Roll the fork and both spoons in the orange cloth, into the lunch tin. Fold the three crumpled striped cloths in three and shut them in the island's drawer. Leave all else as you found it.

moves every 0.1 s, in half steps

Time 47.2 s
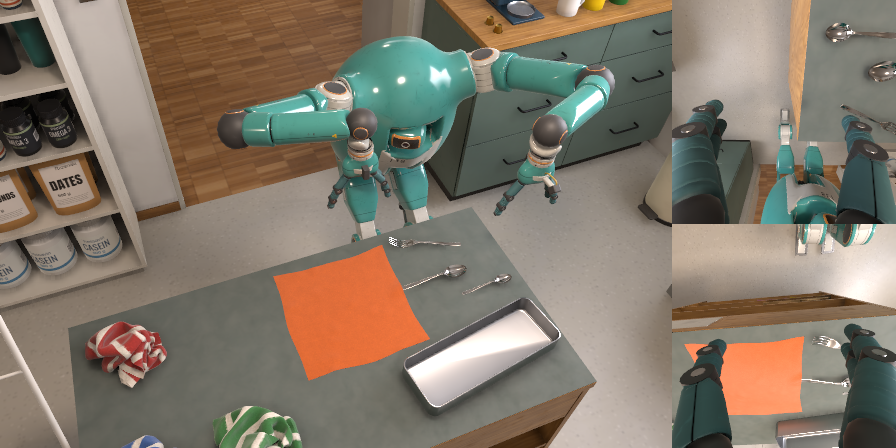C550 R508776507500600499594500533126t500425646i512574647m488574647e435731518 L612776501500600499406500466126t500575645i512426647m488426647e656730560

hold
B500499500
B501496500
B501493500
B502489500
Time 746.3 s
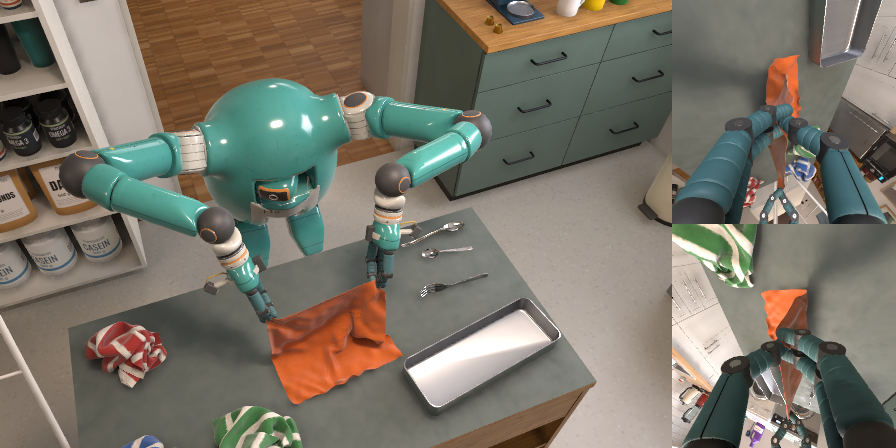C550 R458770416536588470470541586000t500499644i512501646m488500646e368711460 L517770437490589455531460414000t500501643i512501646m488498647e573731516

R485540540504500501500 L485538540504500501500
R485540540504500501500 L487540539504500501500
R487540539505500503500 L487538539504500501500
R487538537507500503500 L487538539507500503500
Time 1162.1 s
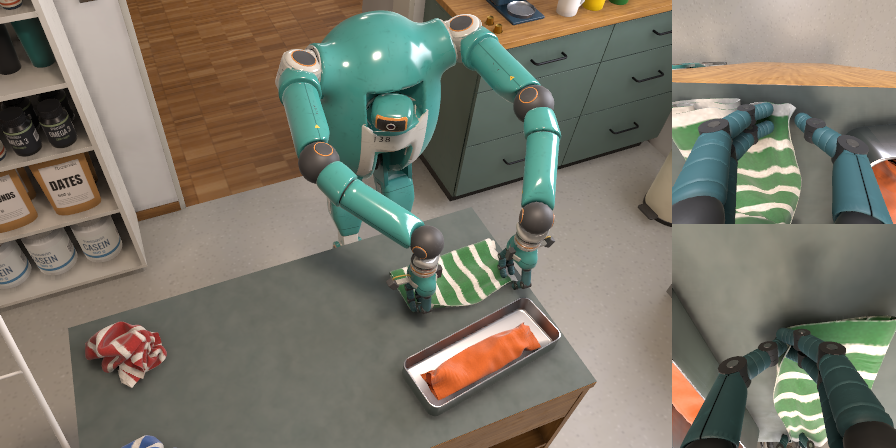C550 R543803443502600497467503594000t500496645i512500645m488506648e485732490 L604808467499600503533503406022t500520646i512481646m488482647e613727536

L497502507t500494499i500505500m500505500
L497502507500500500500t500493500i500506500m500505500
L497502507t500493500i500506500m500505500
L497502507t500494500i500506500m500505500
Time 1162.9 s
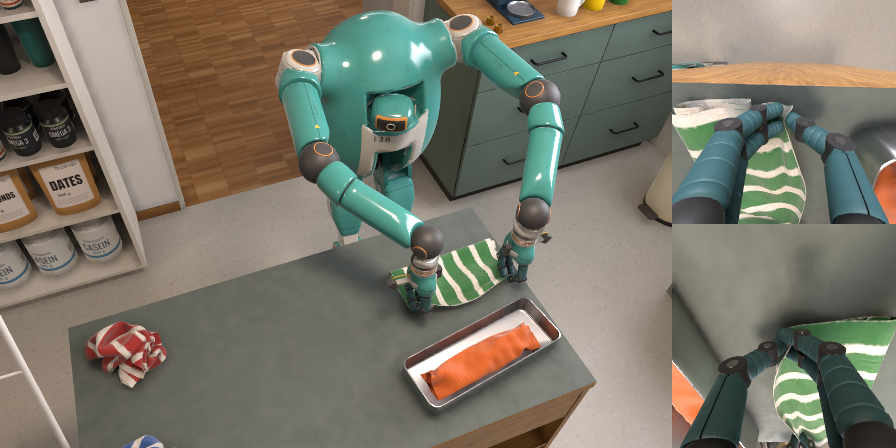C550 R543803443502600497467503594000t500496645i512500645m488506648e485732490 L603808470499600502533502406000t500510646i512492647m488493647e616724538

L500504502t500498499i500507499m500506499
Lm500506500
Lt500492497i500505498m500505498
Lt500481491i500512494m500511494
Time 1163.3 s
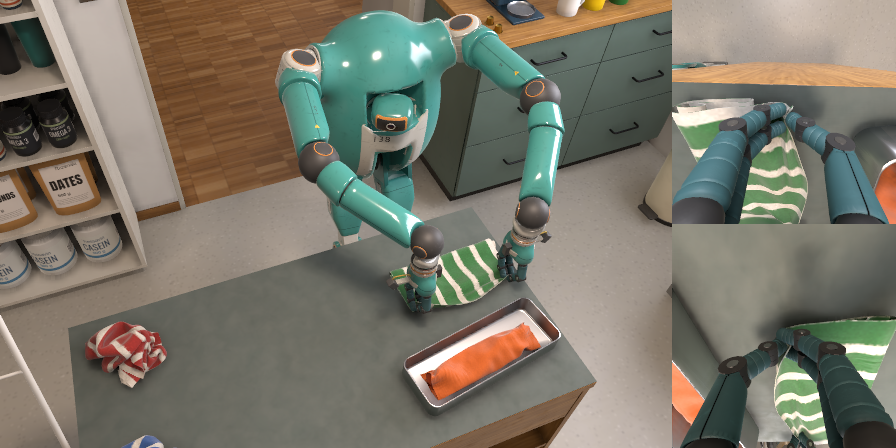C550 R543803443502600497467503594000t500496645i512500645m488506648e485732490 L603808470499600502533502406000t500510647i512495647m488496648e616724538

L502504498t500473485i500518490m500518490
Lt500472483i500520489m500520488
hold
hold
hold
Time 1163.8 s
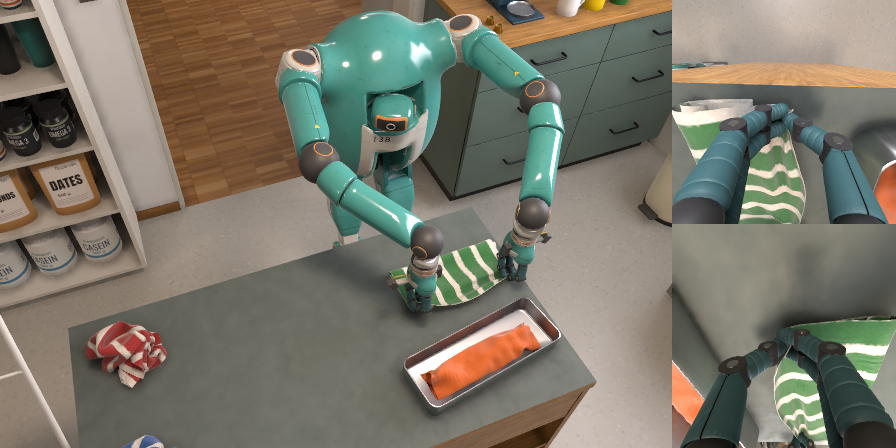C550 R543803443502600497467503594000t500496645i512500645m488506648e485732490 L603808470499600502533502406000t500507646i512497646m488496646e616724538

R499486506 L499486506495500497500
R496472513 L496470513493500495500
R495466515 L495460515491500498500
R494470520498500500500 L493466518493500497500
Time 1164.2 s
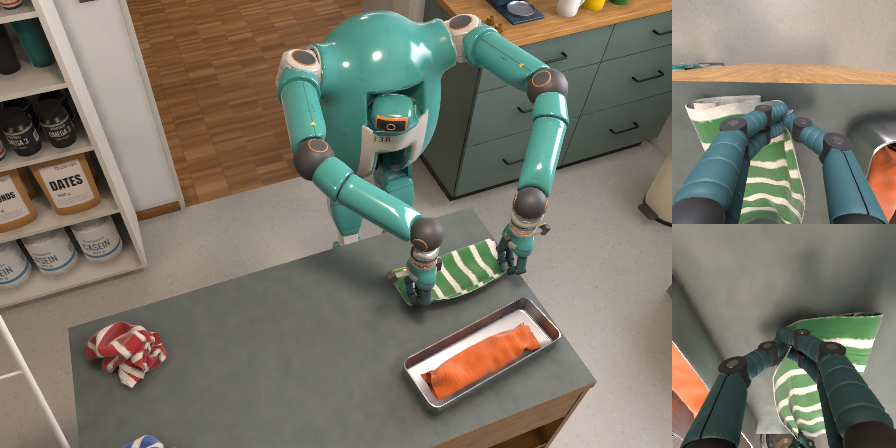C550 R543798445502600497466504594000t500496645i512500645m488506648e481728490 L602803472501600497533497406000t500506645i512497646m488496646e620717541

R494470520 L494468520496500499500
R492468520498500498500 L494466520496500499500
R492468524496500499500 L492468522496500499500
R491470526496500499500 L490470524496500499500
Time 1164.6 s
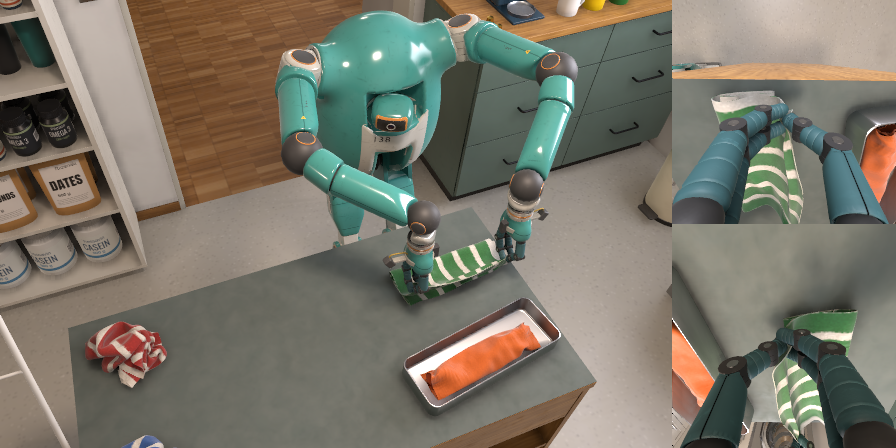C550 R541791450502600494467507594000t500496645i512500645m488506648e475723489 L600796476503600494533493406000t500506645i512497646m488496646e624709545

R491474528498500498500 L490472524
R491476528498500498500 L491474526498500498500
R489478529496500499500 L491476528496500499500
R488478531496500499500 L490478531
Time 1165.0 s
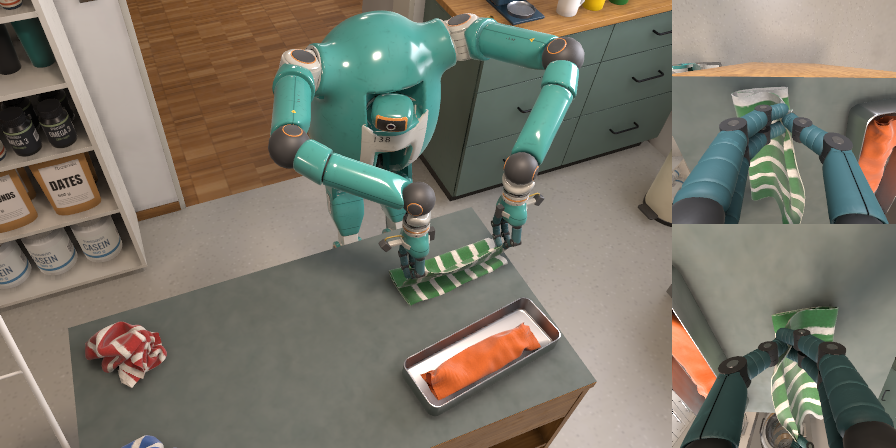C550 R539786456503599490467510594000t500496645i512500645m488506648e468718489 L598790482504599490533489406000t500506645i512497646m488496646e627702549

R488480533498500498500 L488480533498500498500
R488482535498500498500 L488482535498500498500
R488484535496500499500 L488484535496500499500
R488488535 L488488535
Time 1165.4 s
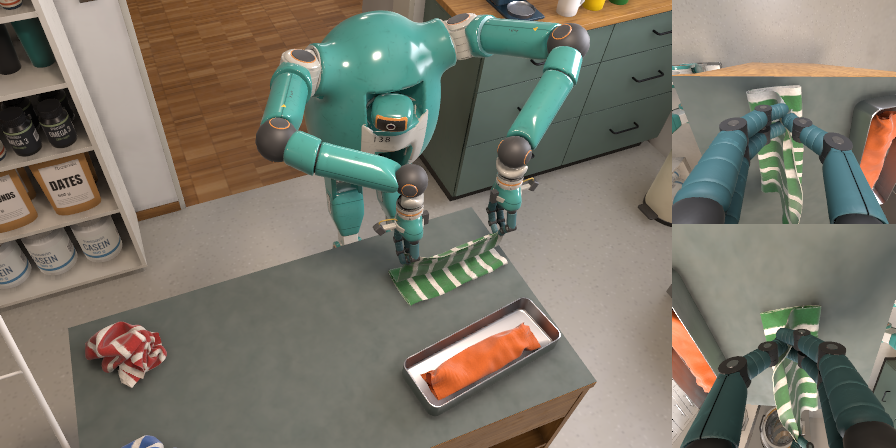C550 R536782464505599487467514593000t500497645i512500645m488506648e462715490 L596786489505599487533486407000t500506645i512497646m488496646e629696554

R486490535498500498500 L488490535496500499500e504474520
R486492535496500499500 L488494535496500499500
R487492537496500499500 L487492537496500499500
R487496537496500499500 L487496537498500498500
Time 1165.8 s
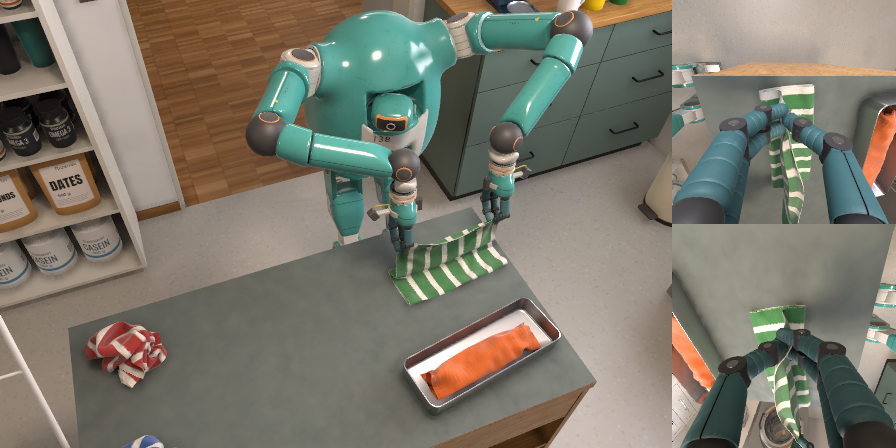C550 R533780471506599484467517593000t500497645i512500645m488506648e457712492 L593784497506599484533483407000t500506645i512497646m488496646e630691559

R489496537496500499500 L489496537496500499500
R487496537496500499500 L489496537496500499500
R487498539 L486498535496500499500
R487500539498500498500 L487500537496500499500
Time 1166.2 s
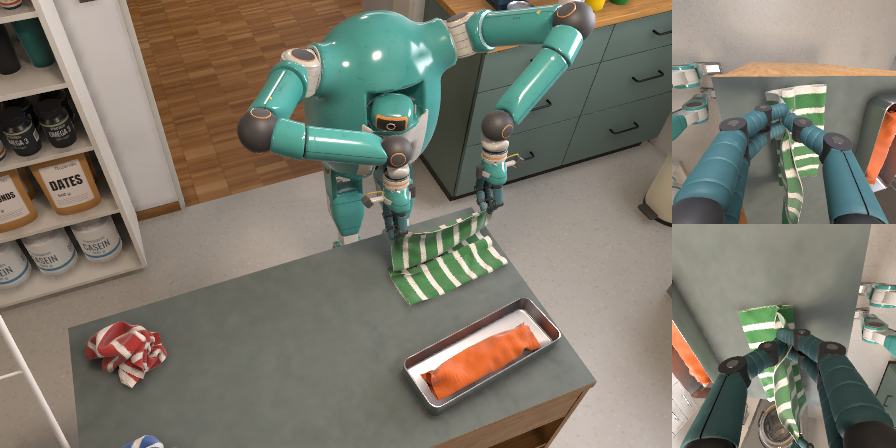C550 R531779480507598481467520592000t500497645i512500645m488506648e452710493 L590783505507598480532479408000t500506645i512497646m488496646e631688562

R487504537496500499500 L487504537498500498500
R487506537496500499500e491490504 L487506537498500498500
R487510537496500499500 L488510535496500499500e497490505
R489510537496500499500 L488512535496500499500e494490503
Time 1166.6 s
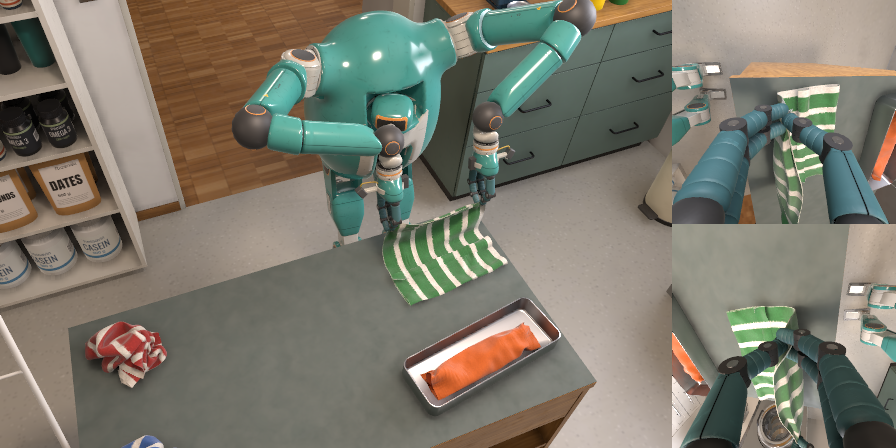C550 R528781488508597478468524592000t500497645i512500645m488506648e450709494 L588784513508597477532476408000t500506645i512497646m488496646e632686564

R488510535496500499500 L488512535496500499500
R486514533496500499500 L488514533496500499500
R488520533496500499500 L490518531496500499500
R490522531496500499500 L491520528495500497500
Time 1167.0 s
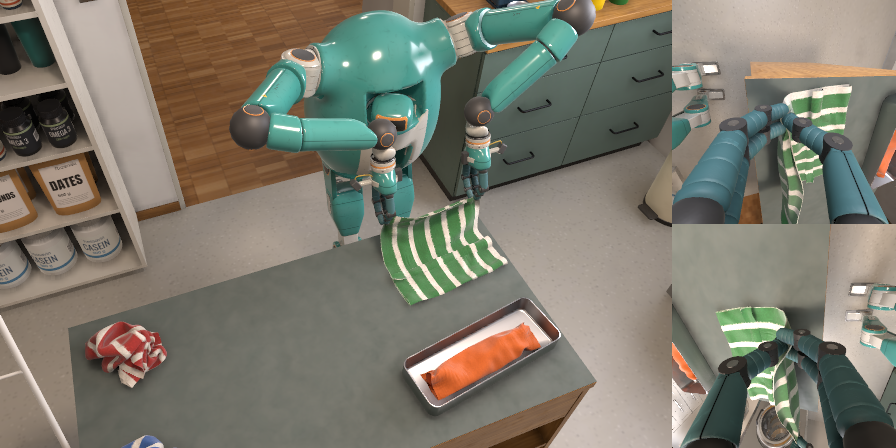C550 R525784495509596474468528591000t500497645i512500645m488506648e449710494 L585787520509596474532472409000t500506645i512497646m488495646e631685564

R490526531496500499500 L491524528495500497500
R491526528496500499500 L490522524496500499500
R495516517498500498500 L495514515
hold
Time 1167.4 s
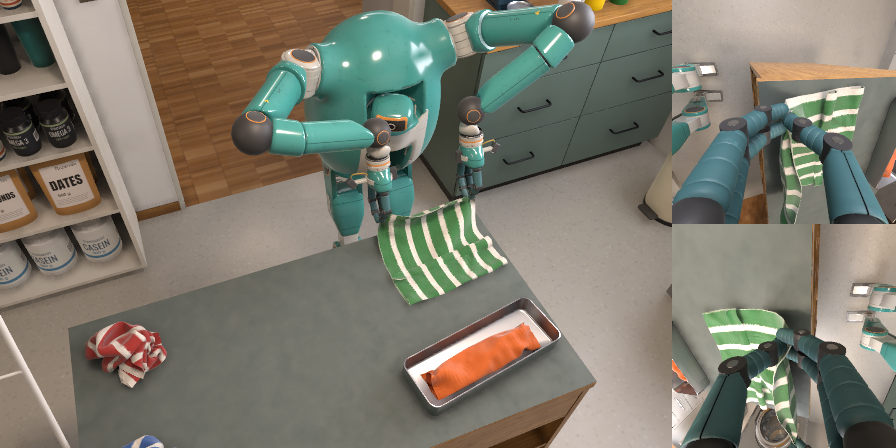C550 R523788501510595471468531590000t500497645i512500645m488506648e449713493 L583792525510595471532469410000t500506645i512497646m488495646e631688561

hold
hold
hold
hold
hold
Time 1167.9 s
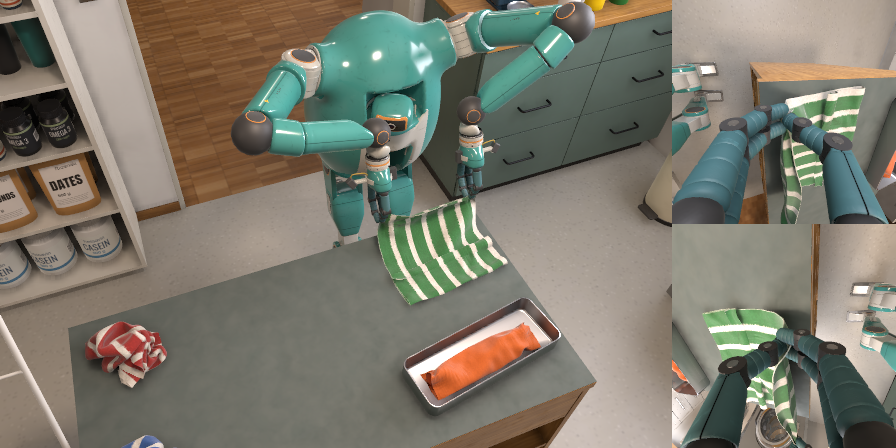C550 R523788501511595471468530590000t500497645i512500645m488506648e449713493 L583792525510595471532469410000t500506645i512497646m488495646e631688562

R500484500498500500500 L500478500498500498500e496480511
R500468502496500499500 L500458498e496466523
R498460502 L500448498498500498500e502464532
R498460502498500500500 L500448500e500468533
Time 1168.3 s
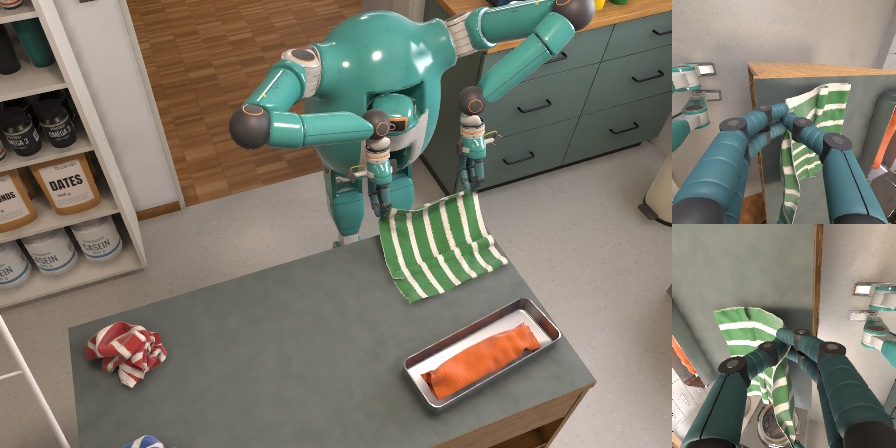C550 R523782501511595469469533589000t500497645i512500645m488506648e448709494 L583783524511594469531467411000t500506645i512497646m488495646e631683566

R500458500498500500500 L500448500498500498500e500470533
R500458500496500499500 L500452498e504472532
R500456500 L498450498498500500500e502476532
R500454500498500500500 L498450500496500501500e505476536
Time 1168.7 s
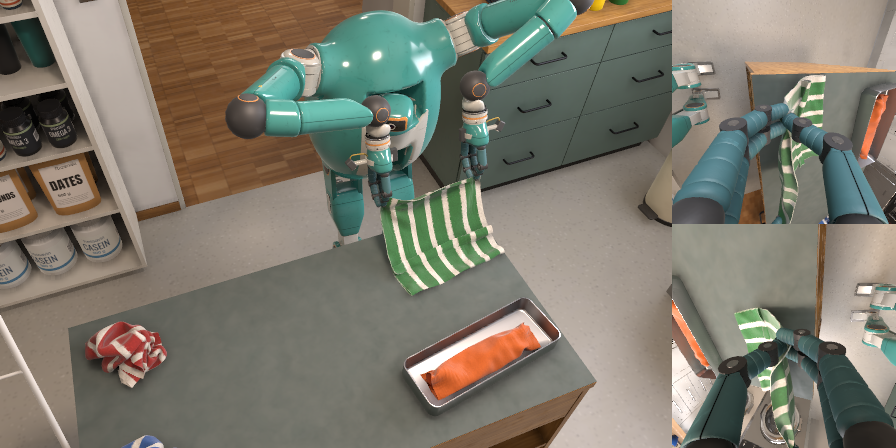C550 R523772501511594467469535588000t500497645i512500645m488506648e447704496 L583771524512594467531465411000t500506645i512497646m488495646e631677573

R500450500498500500500 L500448500496500499500
R498452500498500500500 L498452500
R498448498498500498500 L497448496
R498448498498500498500 L498448498498500498500
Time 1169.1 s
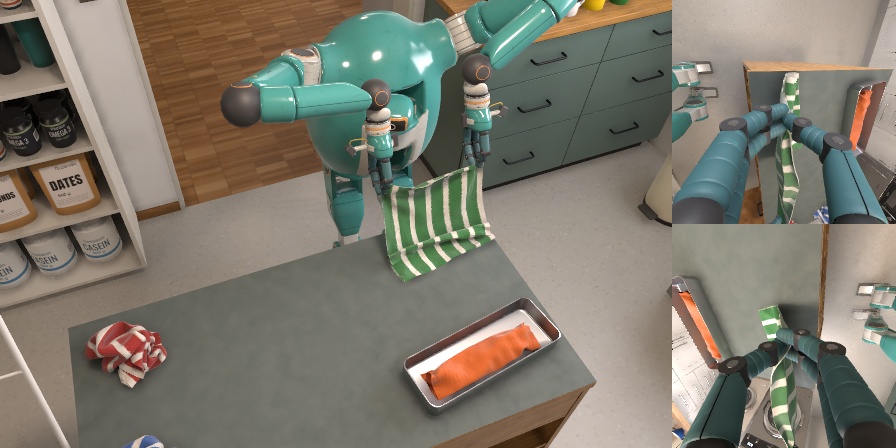C550 R523761501512593466469536588000t500497645i512500645m488506648e445698499 L583760524512593466531464412000t500506645i512497646m488495646e631672580

R498448500e491470516 L498448498
R498448500498500500500 L498450498498500498500
R498448500498500498500 L498450498e499484527
R498448498496500499500 L498450500498500498500e497484527
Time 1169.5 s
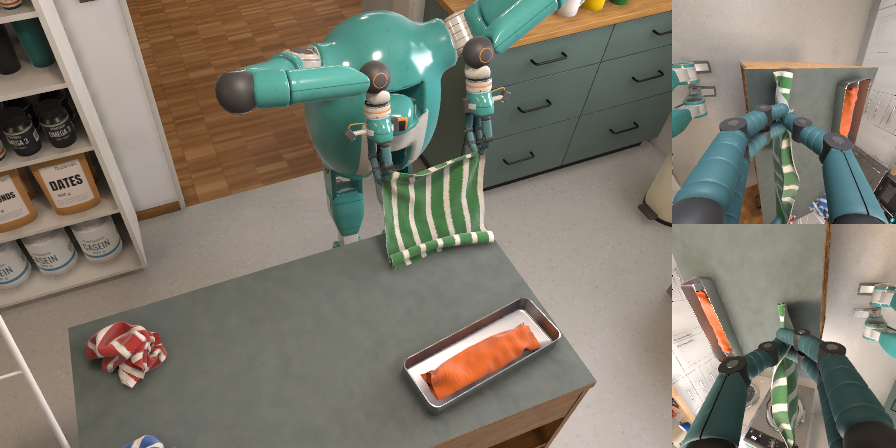C550 R522749501513592464469538587000t500497645i512500645m488506648e443692502 L582749524513593464530462413000t500506645i512497646m488495646e631669586

R498450500 L496448501496500499500e495484527
R498452502498500500500 L496452503
R496448503496500499500 L496448503496500499500
R497448505 L496450503
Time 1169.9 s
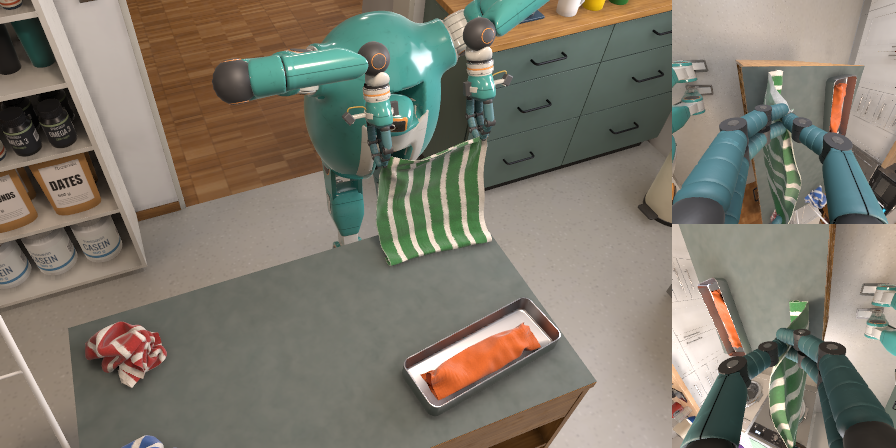C550 R522738502513591462469540586000t500497645i512500645m488506648e441688505 L582738525514591462530459414000t500506645i512497646m488495646e631667591

R497448505498500498500 L495450505498500498500
R497450505496500499500 L495450505498500498500e506500511
R495450505496500499500 L495448505496500499500e506502509
R497450507496500499500 L497450505496500499500e507504507
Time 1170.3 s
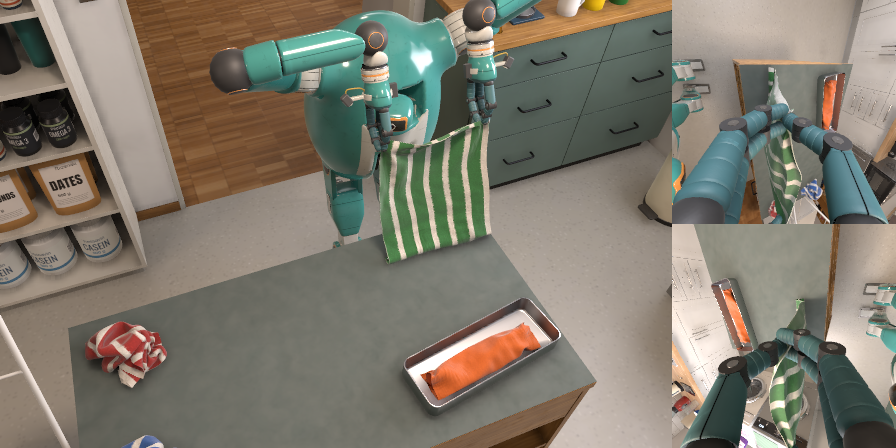C550 R521727503514590459470543585000t500497645i512500645m488506648e440684508 L581726526514590459530457415000t500506645i512497646m488495646e631666594

R495452507496500499500 L497452507496500499500e507506503
R495450507496500499500 L495452507
R494448509496500499500 L493448507496500499500e494496503
R494450511496500499500 L492450510495500497500e498498500
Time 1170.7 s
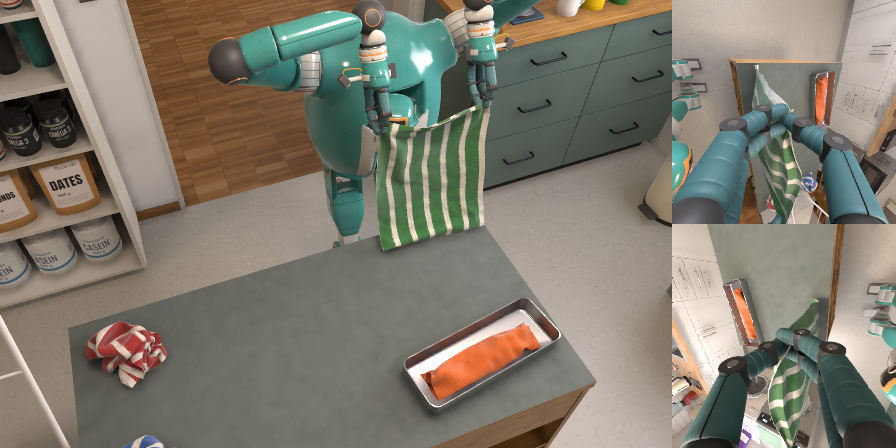C550 R519716505515589457470546584000t500497645i512500645m488506648e440680511 L579715527515589457529454416000t500506645i512497646m488495646e632666595

R494452511496500499500 L494452511495500497500
R492452512496500499500 L492452512496500499500
R491452514494500499500 L489452514496500499500e493492505
R489458516494500499500 L489456516495500497500e496496499
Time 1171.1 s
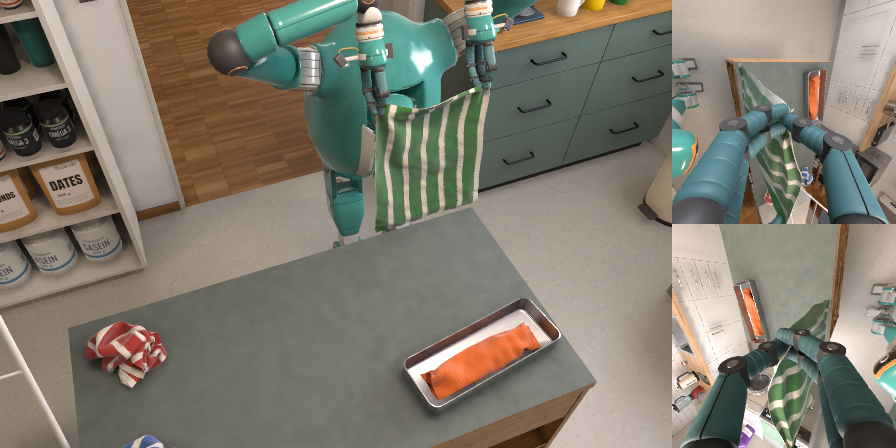C550 R518705508516587453471550582000t500497645i512500645m488506648e439677514 L577705530516587454529451418000t500506645i512497646m488495646e631665596

R494474509 L494474509e499500496
R498490502 L498492502
hold
L500500500498500500500
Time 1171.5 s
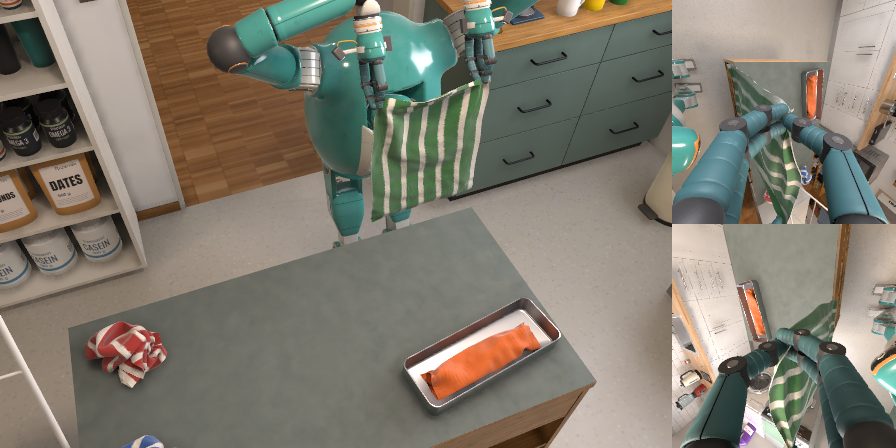C550 R517703508516586452471550581000t500497645i512500645m488506648e439675515 L577703531517587453528450418000t500506645i512497646m488495646e631665596

L498500500
hold
hold
hold
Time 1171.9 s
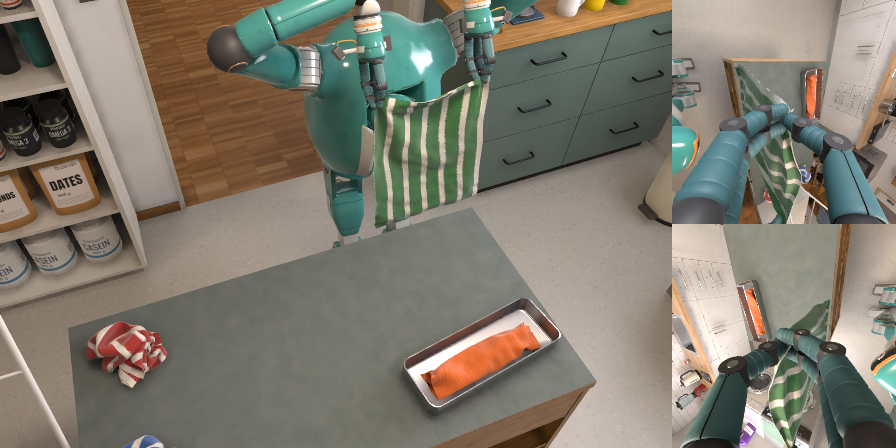C550 R517703508516586452471550581000t500497645i512500645m488506648e439675515 L577702531517586452528450418000t500506645i512497646m488495646e631665596

hold
R502500498
hold
R500502500
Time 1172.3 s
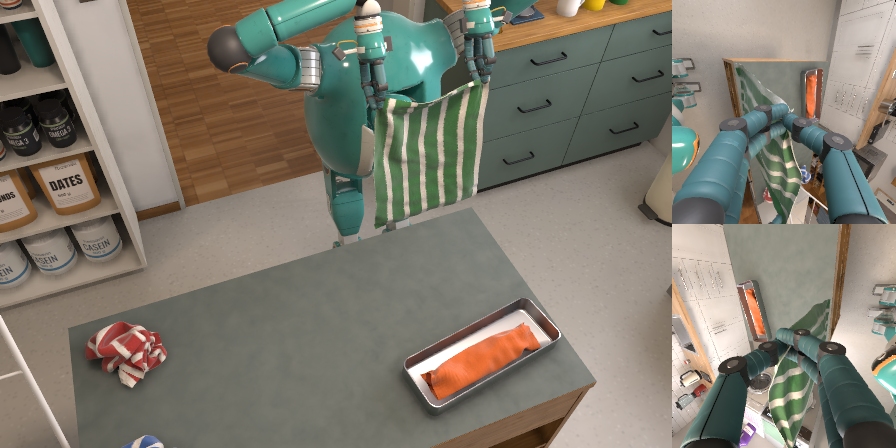C550 R517703508516586452471550581000t500497645i512500645m488506648e439675515 L577703531517586452528450418000t500506645i512497646m488495646e631665596

Re495496505
R500500500500500498500
hold
hold
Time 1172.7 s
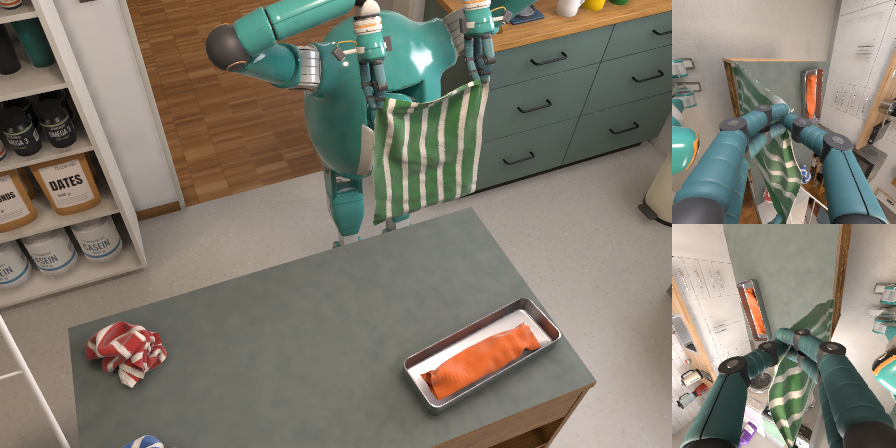C550 R517703508517586452471550581000t500497645i512500645m488506648e439675516 L577703531517586452528450418000t500506645i512497646m488495646e631665596

hold
hold
hold
hold
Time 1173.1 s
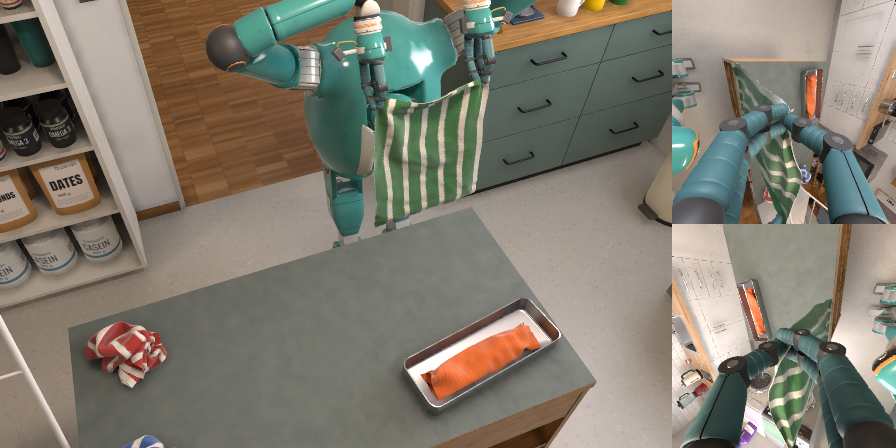C550 R517703508517586452471551581000t500497645i512500645m488506648e439675516 L577703531517586452528450418000t500506645i512497646m488495646e631665596

hold
hold
hold
hold
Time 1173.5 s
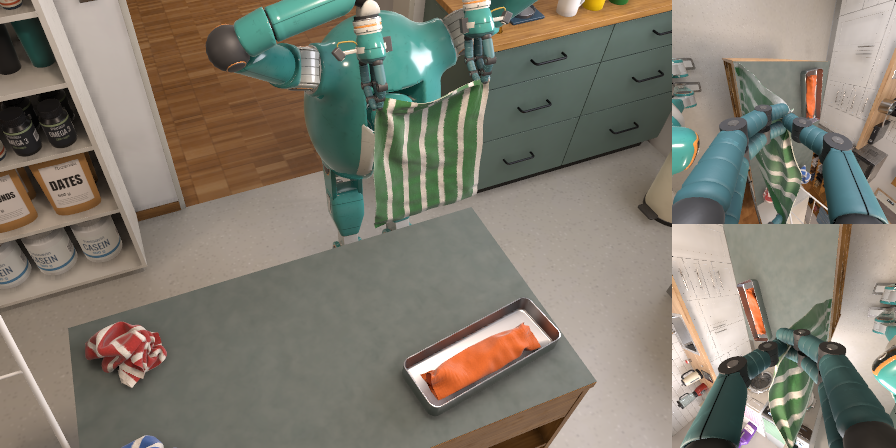C550 R517703508517586452471551581000t500497645i512500645m488506648e439675516 L577703531517586452528450418000t500506645i512497646m488495646e631665596

hold
hold
hold
hold
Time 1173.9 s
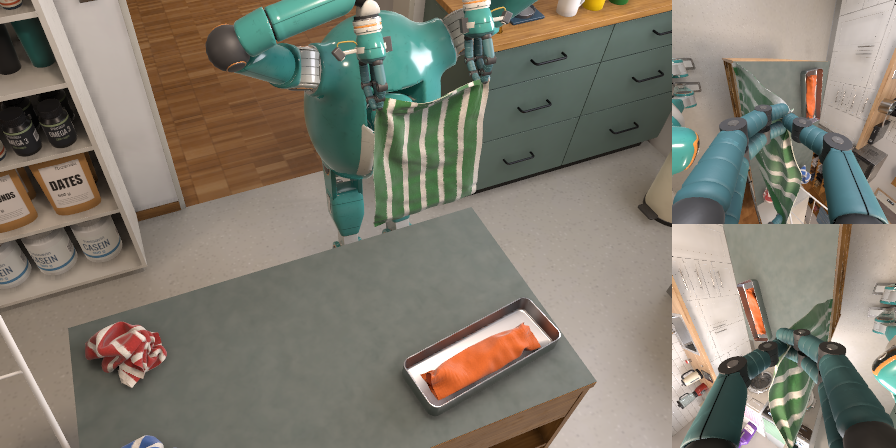C550 R517703508517586452471551581000t500497645i512500645m488506648e439675516 L577703531517586452528450418000t500506645i512497646m488495646e631665596

hold
hold
R492500510 L500508510
R487502517 L498518519
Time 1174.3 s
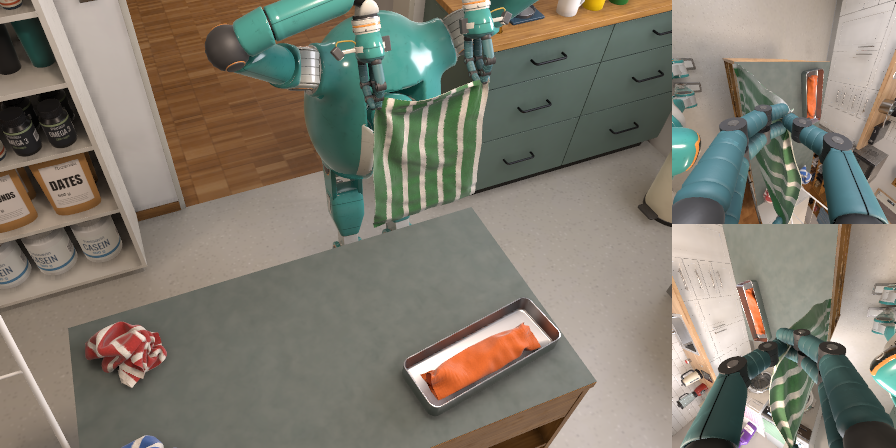C550 R516703509517586452471551581000t500497645i512500645m488506648e438675516 L577704533517586452528450418000t500506645i512497646m488495646e631665597

R489504514 L498522519
R494510509 L498524513502498500500
R497520505502500502500 L499528504
R498528502 L498530502
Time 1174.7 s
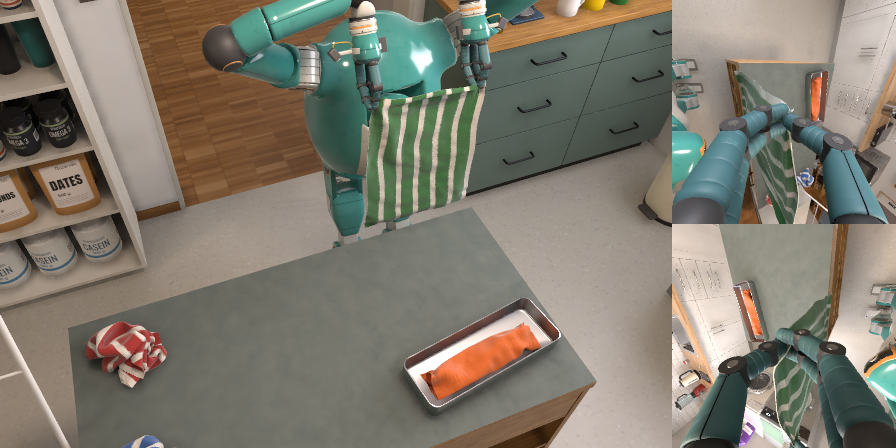C550 R515707511516587453471550582000t500497645i512500645m488506648e436676516 L576710535517587453529450418000t500506645i512497646m488495646e632666597

R498532500 L500530502
R500532500 L500530502
R500532500 L500532500
R500532498 L502530498
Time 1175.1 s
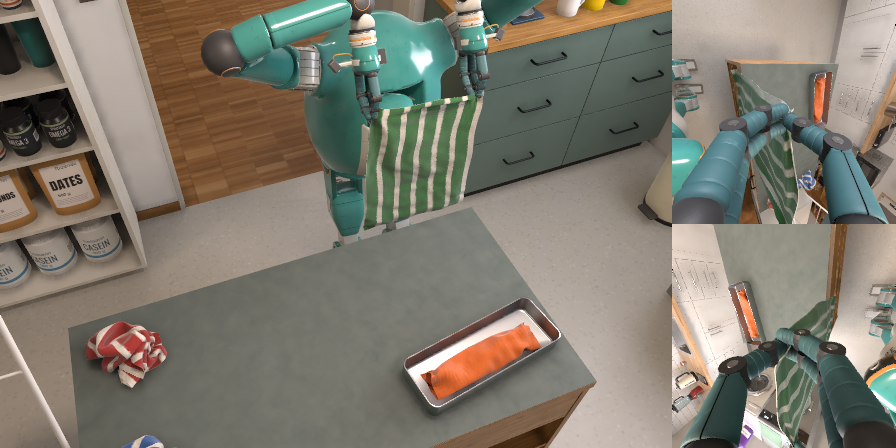C550 R515714511516587453471550582000t500497645i512500645m488506648e436678515 L576716535518587453529450418000t500506645i512497646m488495646e633667596

R503522493 L503522493500500502500
R504512489502500500500 L504510487502500502500
R506506480 L508506480
R509504472502500502500 L511504471502502502500
